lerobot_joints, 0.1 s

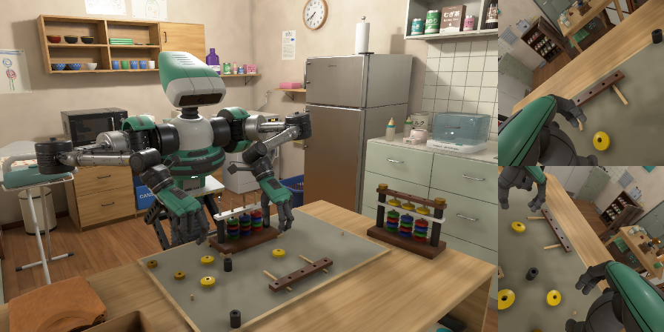R joints 110 71 -96 106 91 -56 6, 548 -260 148, 0 0 -100, 86 50 1, 46, tips 15 16 124, 23 77 125, 7 77 126, -10 41 66, -21 39 59. L joints 108 25 -99 98 60 -77 83, 563 6 109, -1 0 -100, -100 -7 1, 51, tips 15 -14 125, 24 -79 126, 6 -80 125, -10 -41 66, -22 -39 60. Torso joints 207. Base. Camera 1298 -607 557, -78 56 -27, 59 81 -2
{"right_j1.pos": 110.2, "right_j2.pos": 71.3, "right_j3.pos": -95.5, "right_j4.pos": 106.1, "right_j5.pos": 91.2, "right_j6.pos": -56.1, "right_j7.pos": 5.5, "right_grip.pos": 48, "right_thumb_x.pos": 14.5, "right_thumb_y.pos": 16.4, "right_thumb_z.pos": 124.4, "right_index_x.pos": 23.3, "right_index_y.pos": 77.3, "right_index_z.pos": 125.5, "right_middle_x.pos": 6.7, "right_middle_y.pos": 76.8, "right_middle_z.pos": 125.6, "right_ring_x.pos": -10.3, "right_ring_y.pos": 40.5, "right_ring_z.pos": 65.7, "right_little_x.pos": -21.2, "right_little_y.pos": 38.8, "right_little_z.pos": 59.4, "left_j1.pos": 108.4, "left_j2.pos": 24.7, "left_j3.pos": -99.3, "left_j4.pos": 98.4, "left_j5.pos": 60.4, "left_j6.pos": -76.7, "left_j7.pos": 83.4, "left_grip.pos": 53, "left_thumb_x.pos": 15.1, "left_thumb_y.pos": -13.7, "left_thumb_z.pos": 124.7, "left_index_x.pos": 24.1, "left_index_y.pos": -79.5, "left_index_z.pos": 125.5, "left_middle_x.pos": 5.9, "left_middle_y.pos": -79.8, "left_middle_z.pos": 124.9, "left_ring_x.pos": -10.3, "left_ring_y.pos": -40.8, "left_ring_z.pos": 66.3, "left_little_x.pos": -21.5, "left_little_y.pos": -39.0, "left_little_z.pos": 59.7, "t1.pos": 207.1, "forward.pos": 0.0, "left.pos": 0.0, "turn_left.pos": 0.0}

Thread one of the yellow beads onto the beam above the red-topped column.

{"right_j1.pos": 110.2, "right_j2.pos": 71.4, "right_j3.pos": -95.5, "right_j4.pos": 106.2, "right_j5.pos": 91.2, "right_j6.pos": -56.1, "right_j7.pos": 5.5, "right_grip.pos": 48, "right_thumb_x.pos": 14.5, "right_thumb_y.pos": 16.1, "right_thumb_z.pos": 124.4, "right_index_x.pos": 23.3, "right_index_y.pos": 77.2, "right_index_z.pos": 125.5, "right_middle_x.pos": 6.6, "right_middle_y.pos": 77.4, "right_middle_z.pos": 125.6, "right_ring_x.pos": -10.4, "right_ring_y.pos": 40.6, "right_ring_z.pos": 65.7, "right_little_x.pos": -21.6, "right_little_y.pos": 38.7, "right_little_z.pos": 59.5, "left_j1.pos": 105.1, "left_j2.pos": 23.3, "left_j3.pos": -102.6, "left_j4.pos": 95.4, "left_j5.pos": 56.2, "left_j6.pos": -72.9, "left_j7.pos": 85.6, "left_grip.pos": 53, "left_thumb_x.pos": 15.2, "left_thumb_y.pos": -13.6, "left_thumb_z.pos": 124.7, "left_index_x.pos": 24.0, "left_index_y.pos": -79.5, "left_index_z.pos": 125.5, "left_middle_x.pos": 5.9, "left_middle_y.pos": -79.8, "left_middle_z.pos": 124.9, "left_ring_x.pos": -10.3, "left_ring_y.pos": -40.7, "left_ring_z.pos": 65.8, "left_little_x.pos": -21.3, "left_little_y.pos": -39.0, "left_little_z.pos": 59.9, "t1.pos": 207.2, "forward.pos": 0.1, "left.pos": 0.0, "turn_left.pos": 0.0}
